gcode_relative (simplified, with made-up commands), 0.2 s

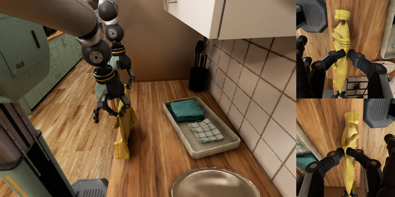R 414 -75 1170, 9 11 -99, -100 2 -9, 1, tips 0 -11 145, 23 78 145, 0 7 147, -23 89 140. L 421 126 1170, 8 -12 -99, 100 -1 8, 0, tips 0 12 145, 23 -77 145, 0 -6 147, -23 -77 145. Base. Camera 524 -529 1524, 0 84 -55, 100 -3 -4

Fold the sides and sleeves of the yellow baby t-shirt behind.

T1 G91 G1 X16.8 Y0.2 Z-20.0 A0.2 B0.4 C0.0 S0.0
T2 G91 G1 X15.4 Y-1.1 Z-20.4 A0.1 B0.4 C0.0 S0.0
